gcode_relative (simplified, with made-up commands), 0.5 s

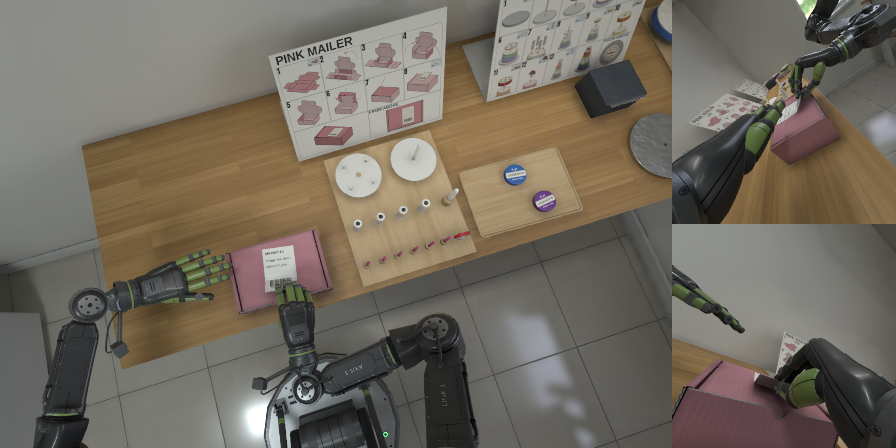R 485 -36 104, 83 7 -56, 56 -22 80, 0, tips 16 40 123, 21 49 125, 3 51 124, -12 50 120, -27 49 109. L 548 147 102, 2 -35 -93, -6 93 -36, 30, tips 57 -104 74, 27 -144 97, 4 -153 102, -17 -145 97, -40 -123 85. Base. Camera 386 -141 1050, 22 -6 -97, -30 -95 0

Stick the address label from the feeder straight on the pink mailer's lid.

T1 G91 G1 X2.7 Y-2.4 Z-0.7 A-0.2 B-0.1 C5.8 S0.0
T1 M100 (middle) -0.2 1.5 1.5
T2 M100 (thumb) -1.4 0.4 0.2
